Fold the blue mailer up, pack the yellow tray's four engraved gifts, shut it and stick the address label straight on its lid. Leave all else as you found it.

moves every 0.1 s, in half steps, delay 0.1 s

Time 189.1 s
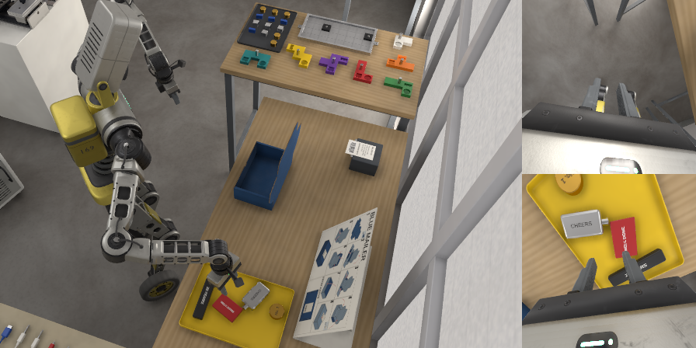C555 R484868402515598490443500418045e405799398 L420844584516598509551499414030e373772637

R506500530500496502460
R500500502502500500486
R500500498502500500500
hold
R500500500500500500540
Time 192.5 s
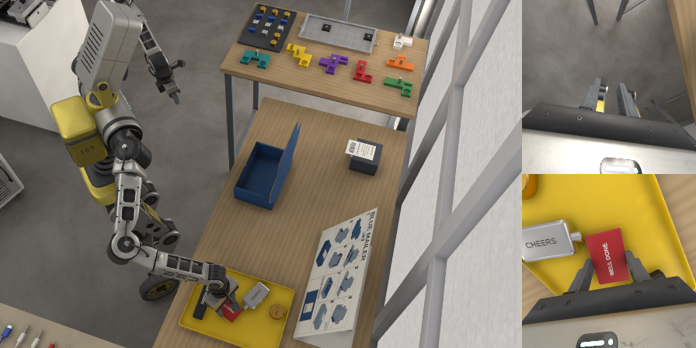C555 R480889385514599490438500421057e407805399 L420844584516598509551499414030e373772637

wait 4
R502446506
R505398518e474476496
R510404555500496500500
R517436591500492500500
R524462613500488502500e526490498
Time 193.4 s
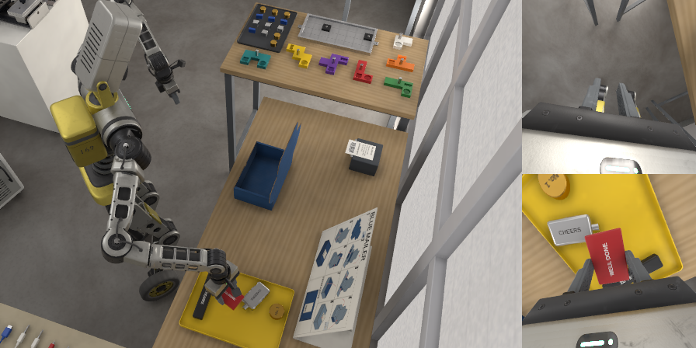C555 R482870396514598490441500419057e404800399 L420844584516598509551499414030e373772637

R527480622500486502500e538498499
R525488625500486500500e552496502
R525490627500486500500e560492504
R525490627502486500500e573488509
R525490627502486500500e581486514
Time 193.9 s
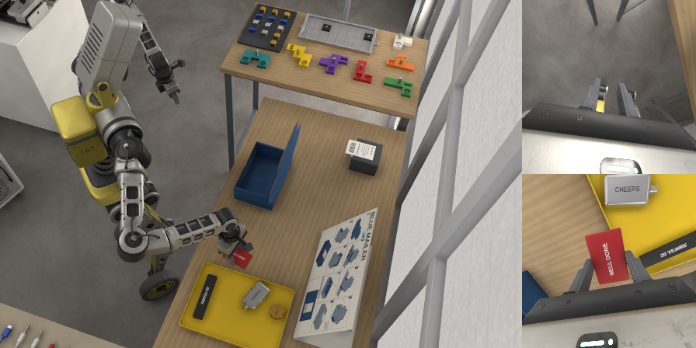C555 R489866430515598491452500412057e419798400 L420844584516598509551499414030e373772637

R523492625500486500500e592484523
R525490625500486500500
R525490625502486500500
R525490625502486500500
R527492622
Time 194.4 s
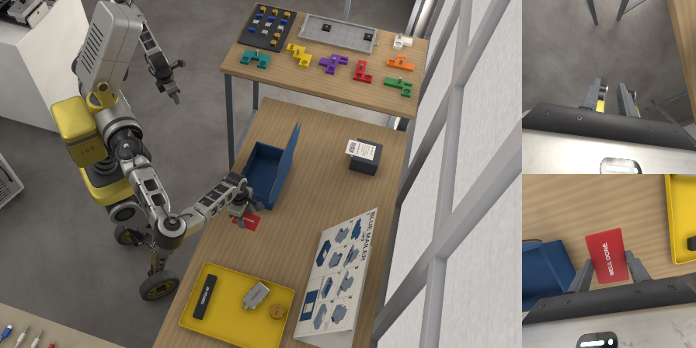C555 R496864464516598493464500407057e447792411 L420844584516598509551499414030e373772637

R527492624500496500500
R529494624e593468598
R531496622502498500500e582472604
R533496622
R531500624
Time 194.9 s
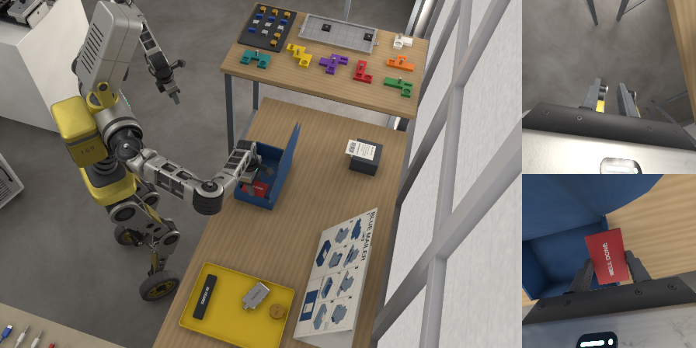C555 R504863498516599494465499406057e471785437 L420844584516598509551500414030e373772637

R533500624
R533500622
R533500622
R532506614
R521542571
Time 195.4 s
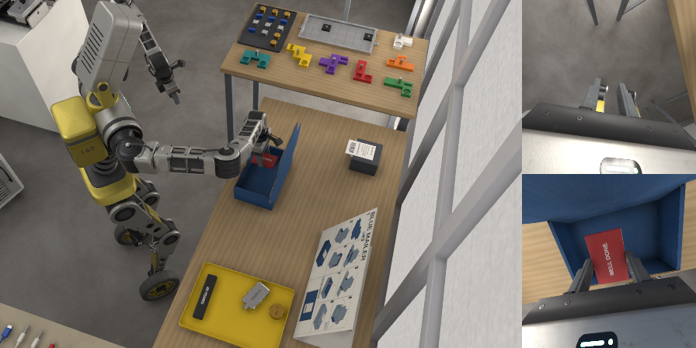C555 R512863531515599494465499406057e480787470 L420844584516598509551500414030e373772637

R508582524
R502602498
R500598494
R500572496
R502544498
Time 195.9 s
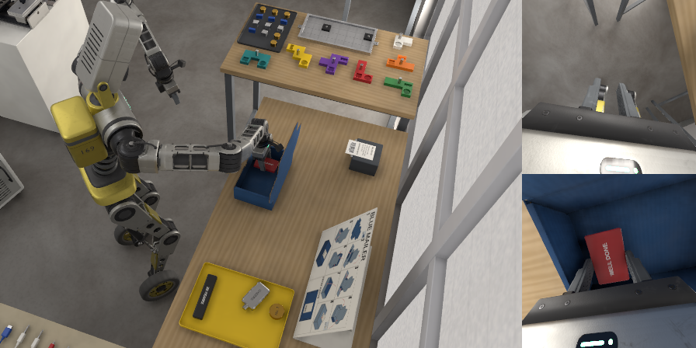C555 R513886534516599494465500406057e479800478 L420844584516598509551499414030e373772637

R502520498
R500508498500500500510
hold
R500500500
hold
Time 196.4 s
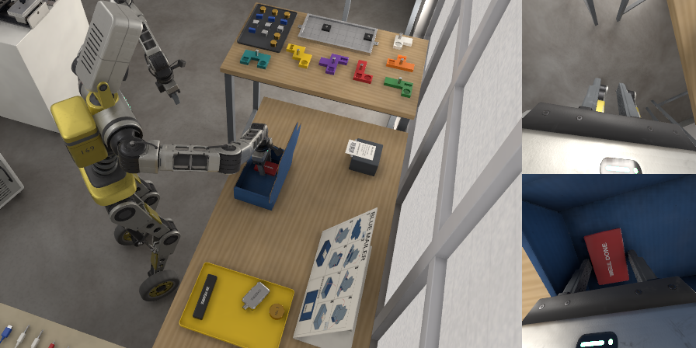C555 R513889534516599494465500406067e479802478 L420844584516598509551499414030e373772637

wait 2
R492448503e505464490
R482398507e509434481
R480378507
R478388498
R477428454
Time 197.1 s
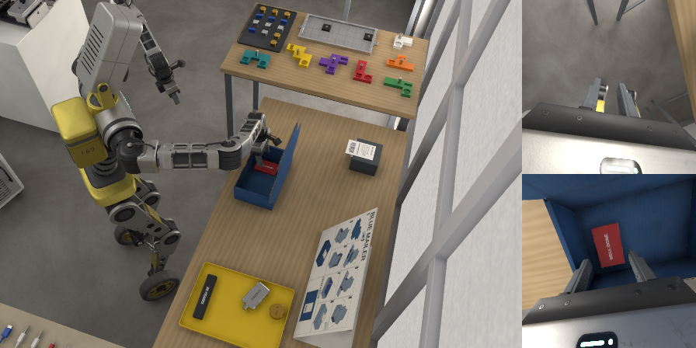C555 R510869535516598494466500406067e480788473 L420844584516598509551499414030e372773637

R471476408498500500517
R470500384
R469500382
R467500382
R467500382
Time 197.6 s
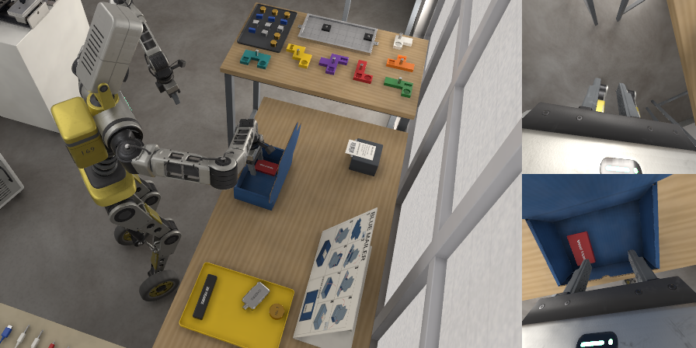C555 R502863509517598494466500406083e474785444 L420844584516598508551499414030e372773637

R469502382e440506388
R470502384e430510395
R472502384
R475504381500504502500
R485506381500522502500
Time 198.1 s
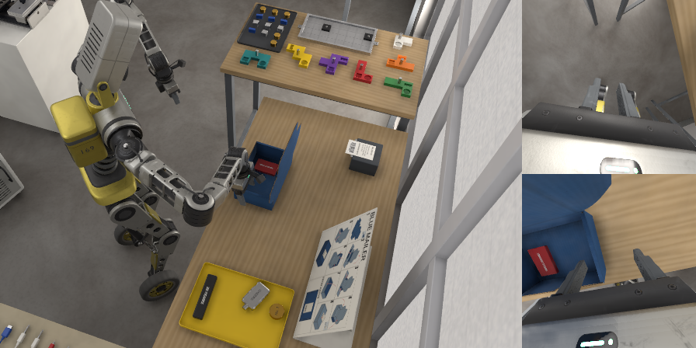C555 R494863477516598494466500406084e453790415 L420844584516598508551499414030e373772637

R497508380498544500500
R510512381498570500500
R518516380498590500500e454516477
R519516380498598500500e467514484
R522516382500600500500e477510490
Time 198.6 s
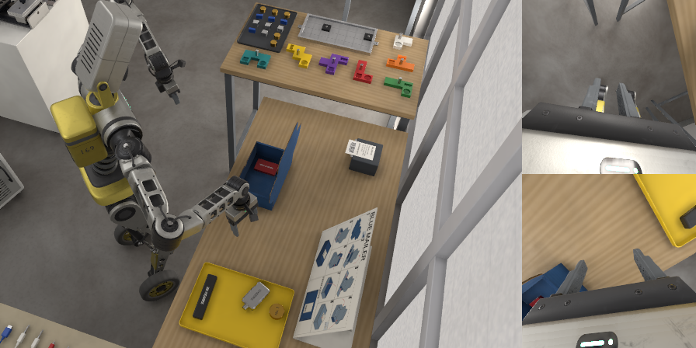C555 R495866444510599486419500441084e437795405 L420844584516598508551499414030e373772637

R520518382500600500500
R520518382498598500500
R522516384498598500500
R522516386498596500500
R522516386498584500500
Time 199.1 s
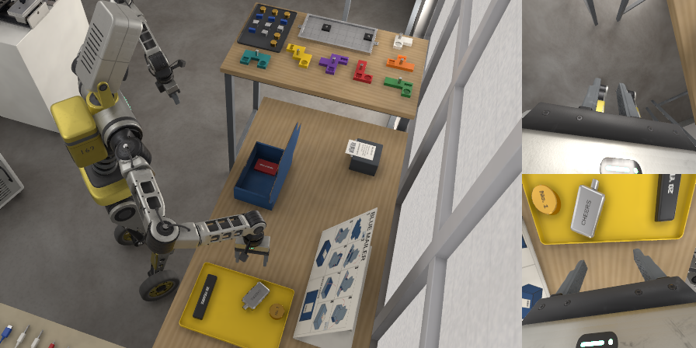C555 R501871412494599484405499531084e438794406 L420844584516598509551499414030e373772637

R520514394498568498500
R513508435498538498500
R506502477
hold
hold
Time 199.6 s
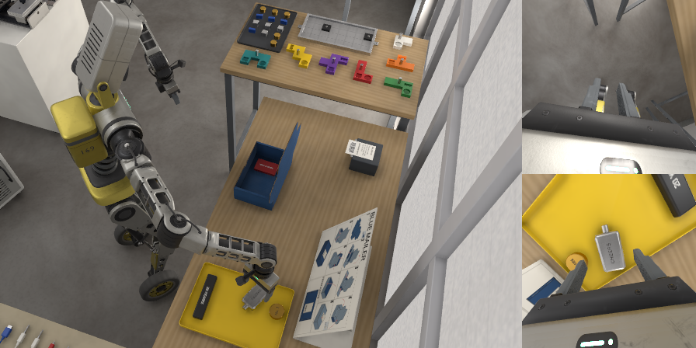C555 R504873394488598487426500567084e444793409 L420844584516598509551499414030e373772637

R500502500500500500500
hold
hold
R500534502
R502566504
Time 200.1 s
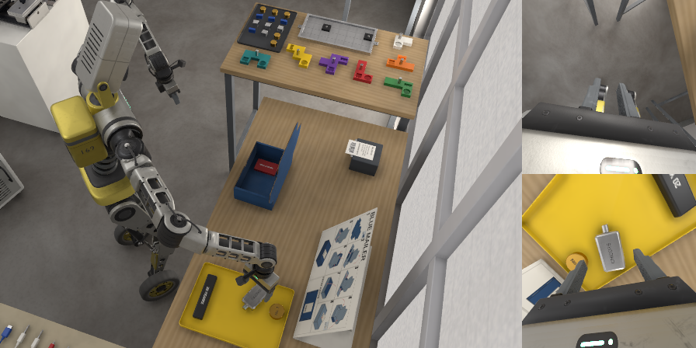C555 R504874395488598487426500567084e445793410 L420844584516598509551499414030e373772637

R502572502
R502560500
R500534500
hold
R500500500
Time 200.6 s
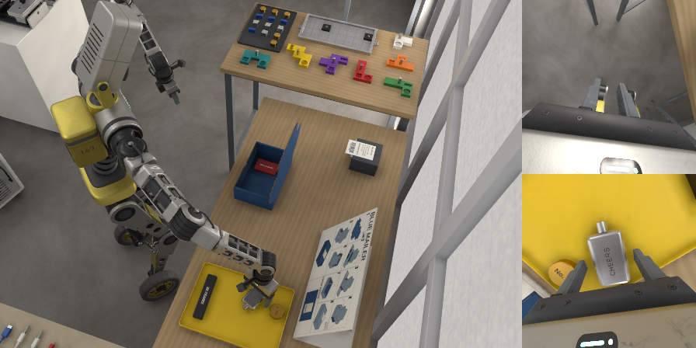C555 R505889395488598487426500567084e453794415 L420844584516598509551499414030e373772637

hold
R500500500500500500460
R500500500500500500460
R500500500500500500460
R500500500500500500460
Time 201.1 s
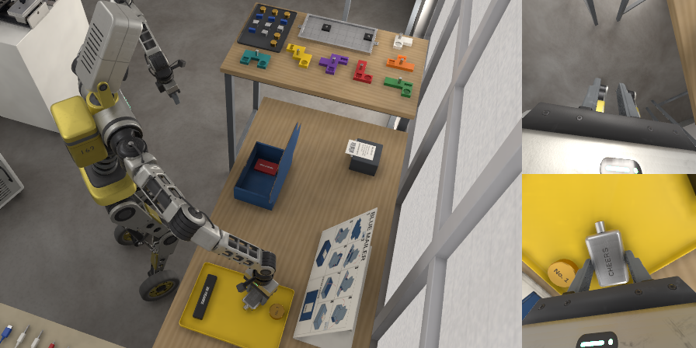C555 R505889395488598487426500567057e453794415 L420844584516598509551499414030e373772637

R500500500500500500490
R500500500500500500490
R500500500500500500490
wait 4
R498452506
R497406514500494500500
R491404543500458500500
R485430573500418500500e439496464 Le500502500
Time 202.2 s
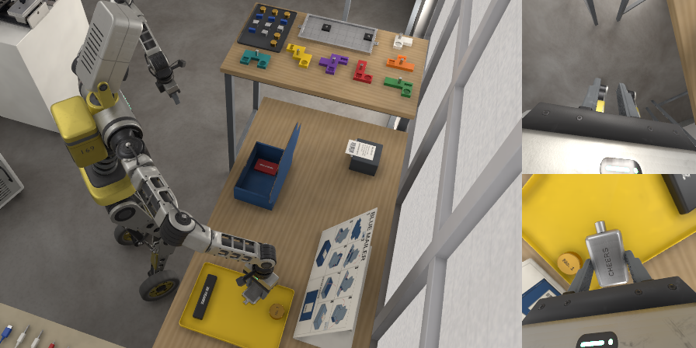C555 R504874399490598486418500557057e442793408 L420844584516598509551499414030e373772637

R485456595500400500500e454494477
R481474606500396502500e471498486
R482482616502396500500
R478488616500396500500
R478490616500398502500
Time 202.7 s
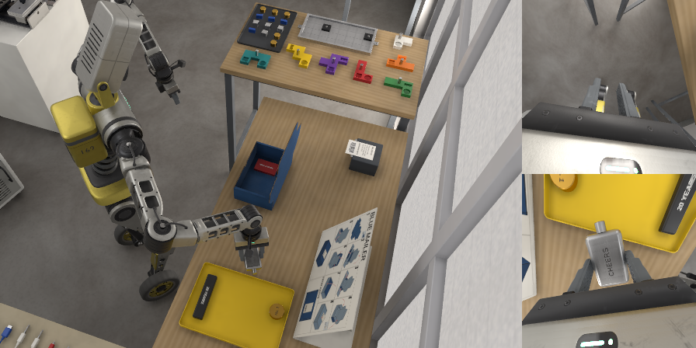C555 R499866428507598483407500464057e434792404 L420844584515598509551499414030e373772637

R478488618502398502500
R478488618502398502500
R480490618500404500500
R486490617500440500500
R492492617
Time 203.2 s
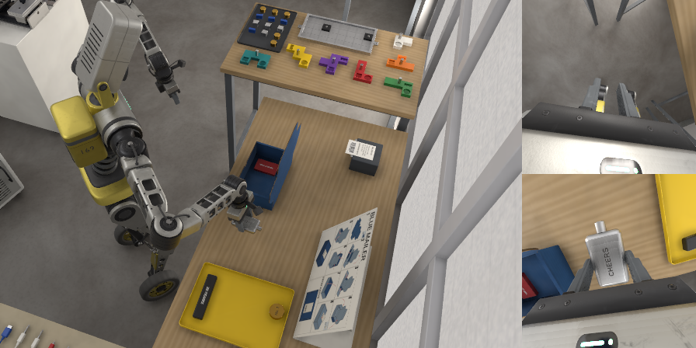C555 R493864460517598493465500406057e442791408 L420844584516598509551499414030e373772637

R510494614
R528496612e592496576 Le500502500
R538498610e586494586
R544498607e579492591
R544500607
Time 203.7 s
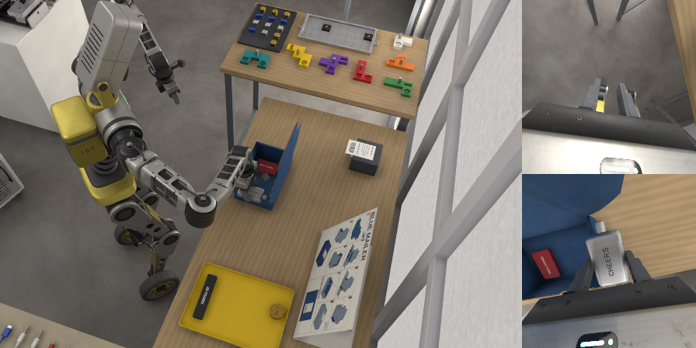C555 R501863491516599493465499406057e466791429 L420844584516598509551500414030e373772637

R541506601
R525542562
R509580519
R500602498
R498600496
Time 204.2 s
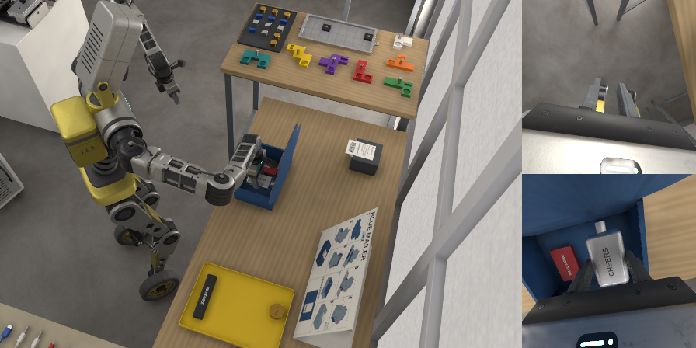C555 R506877505516598493465499406057e475797445 L420844584516598509551499414030e373772637

R500574498
R500544498
R500520496
R498506498500498500510
hold
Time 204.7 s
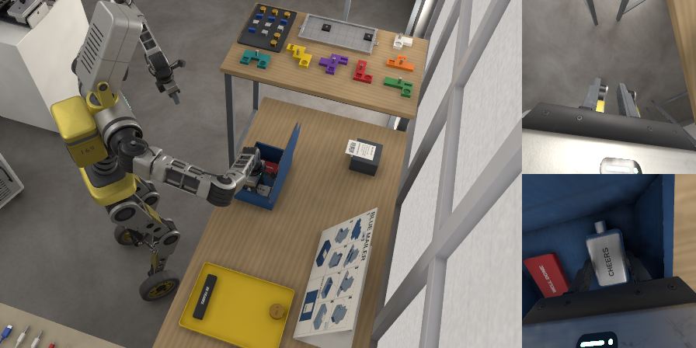C555 R506889505517598494466500406067e475802448 L420844584516598509551499414030e373772637

hold
hold
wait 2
R492450503
R484398507e496452474
R480378507e494446472
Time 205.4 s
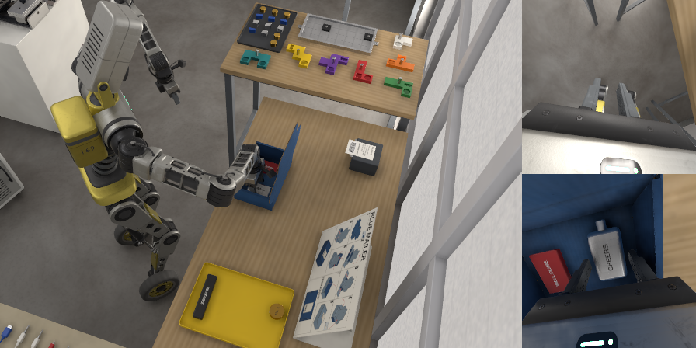C555 R505878505517598494466500406067e474797445 L420844584515598509551499414030e373773637

R480388497e492454473
R481430455
R479476407500502502510
R479498381
R479502379500500500500
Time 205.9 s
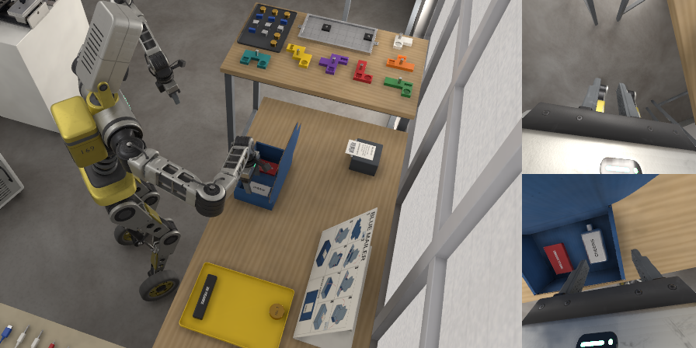C555 R499863489516599494465500406077e465791427 L420844584516598509551499414030e372773637

R480500383
R480500383
R481500381
R483502381
R488502383
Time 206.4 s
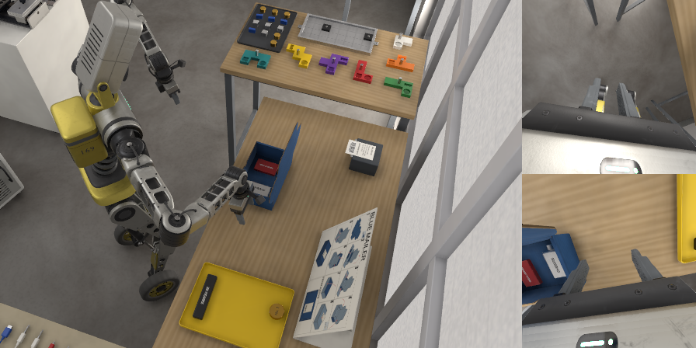C555 R494863456516598494466500406077e439792406 L420844584516598508551499414030e372773637

R496504382498502500500
R514508383498516496500e440504480
R534514385496532494500e469506490
R548516390495538492500e498504500
R554518392493540490500e514502505
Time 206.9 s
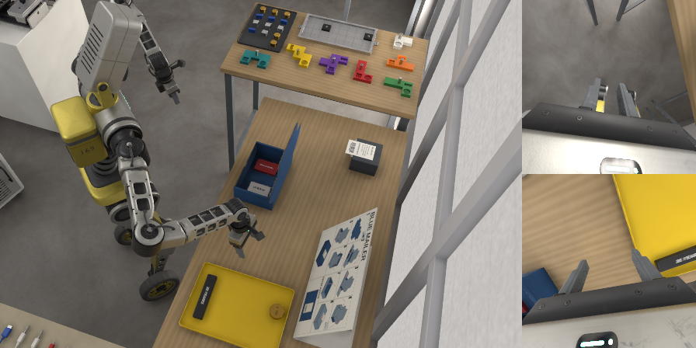C555 R500865425518598489448500414077e427793401 L420844584516598509551499414030e372772637

R556518392493540490500e525500508
R556518392493540492500e533498512
R559516394491540493500e547500519
R559518396491538493500
R557518398492534495500
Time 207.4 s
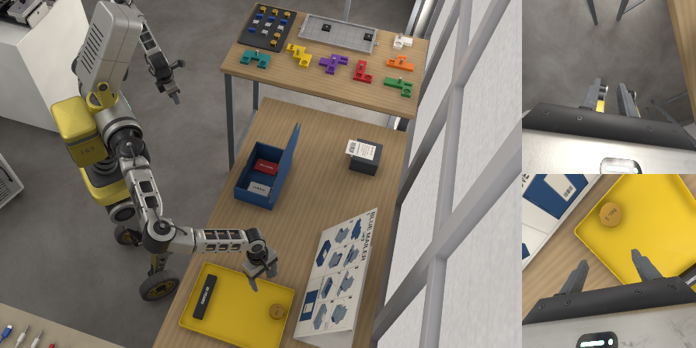C555 R515870395518595476421500439077e437793405 L420844584516598509551499414030e372773637

R551516404494528496500
R536508439496516496500
R517502479
hold
hold
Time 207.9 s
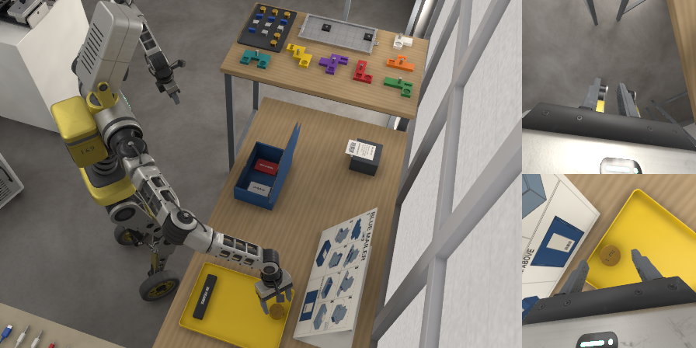C555 R522872382517594471413500450077e448793411 L420844584516598509551499414030e372772637

hold
hold
R500536502
R502568502500500500492
R504574502
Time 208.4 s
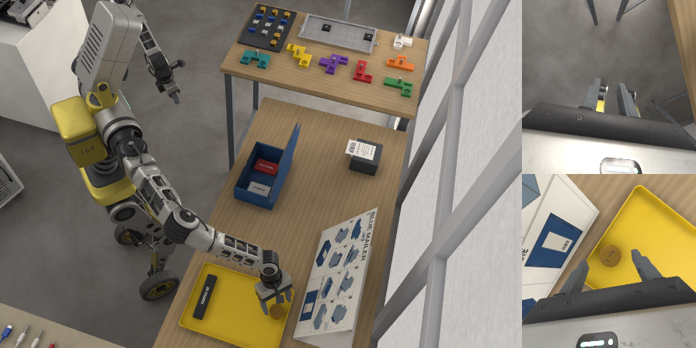C555 R522880382517594471413500450076e451795414 L420844584516598509551499414030e372772637

R502560502
R498534500
hold
hold
R502500500
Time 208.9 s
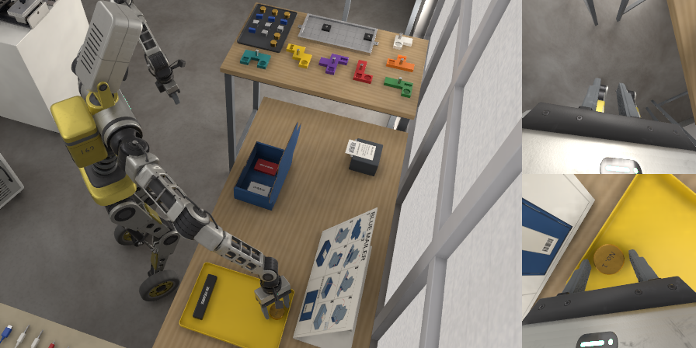C555 R522888382517594471413500450069e455798418 L420844584516598509551499414030e372772637

R502500500500502500460
R500500500500502500460
R500500500500500500460
R500500502500500500490
R500500502500500500490
R500500500500500500490
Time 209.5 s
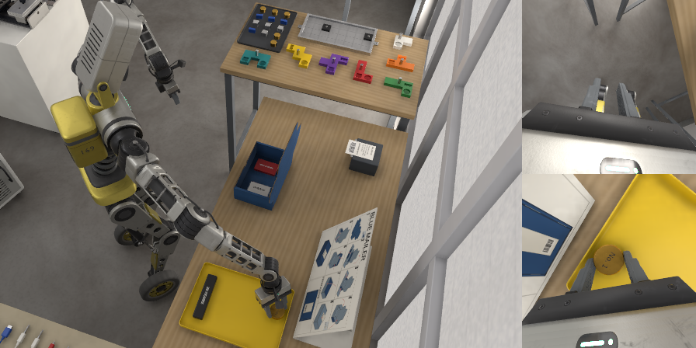C555 R522888382517594471413500451052e455798418 L420844584516598509551499414030e373772637

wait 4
R498448506
R493400517
R477402548500506500500
R464432581500512500500
R457460603500518498500
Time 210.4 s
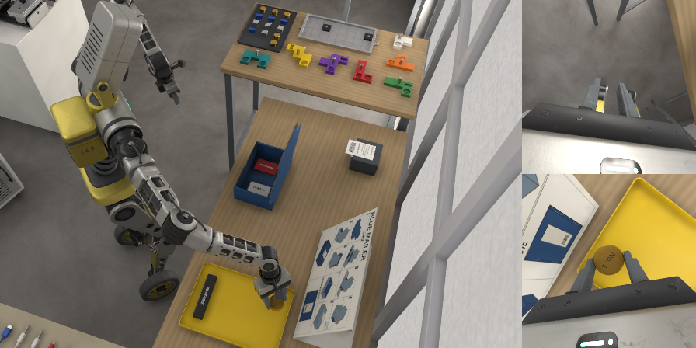C555 R519872389516594470412500453052e442792408 L420844584516598509551499414030e373772637

R452476612500522498500
R448484614500524500500
R446486616500524502500
R446488618500524502500
R446490618500524500500
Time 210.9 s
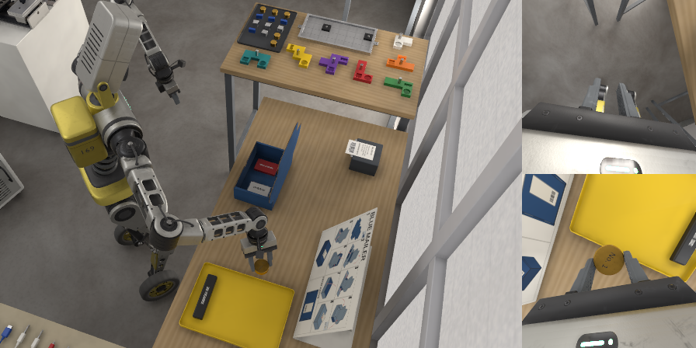C555 R506866419510594467404500472052e440792406 L420844584515598509551500414030e373772637

R446490616500524500500
R448490618500524500500
R448490618500526502500
R450490618500526502500e563496546
R461490621500524500500e573490561 Le502496498
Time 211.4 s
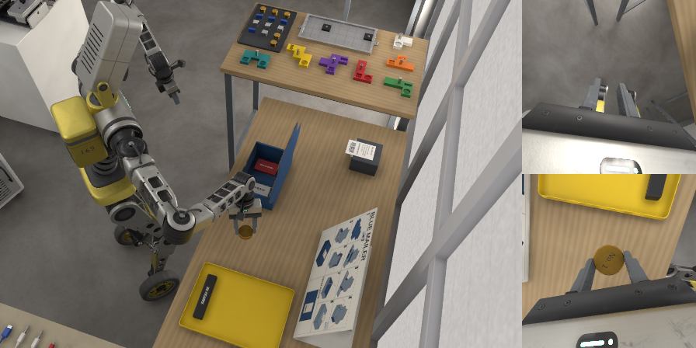C555 R492864451502594466400500495052e452792415 L420844584516598509551500414030e373772637

R477492622500524500500e580490575
R505494620500524500500
R529496618500524500500
R546498617502524500500
R552498615502524500500
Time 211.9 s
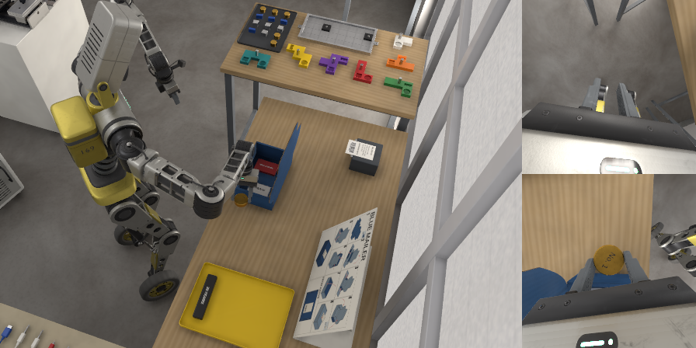C555 R492862483494594466402500518052e473791440 L420844584516598509551499414030e373772637

R554498614500522500500
R556498612500520498500
R558498612502514498500
R556506604
R535542564
